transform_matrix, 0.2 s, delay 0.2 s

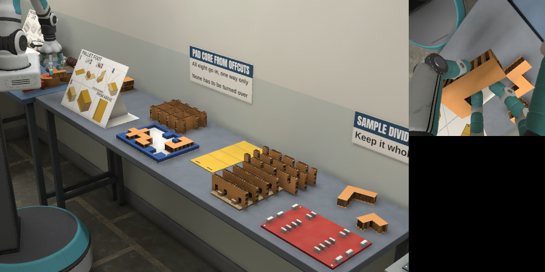R 227 327 170, 0 1 -100, 98 18 0, 36, tips 0 -27 147, 109 -36 132, 15 21 146, -15 21 147, -106 -35 135. Base. Camera 209 -2419 976, 26 88 -41, 96 -29 0
matrix: -0.179 0.984 0.001 0.227 0.984 0.179 0.007 0.327 0.006 0.002 -1.000 0.170; gripper: 0.036; thumb: 0.000 -0.027 0.147; index: 0.109 -0.036 0.132; middle: 0.015 0.021 0.146; ring: -0.015 0.021 0.147; little: -0.106 -0.035 0.135
base: 0.000 0.000 0.000

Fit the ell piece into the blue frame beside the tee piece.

matrix: 0.132 0.991 -0.003 0.262 0.991 -0.132 0.000 0.259 0.000 -0.003 -1.000 0.212; gripper: 0.033; thumb: 0.000 -0.025 0.146; middle: 0.015 0.020 0.146; ring: -0.015 0.020 0.147; little: -0.110 -0.036 0.131
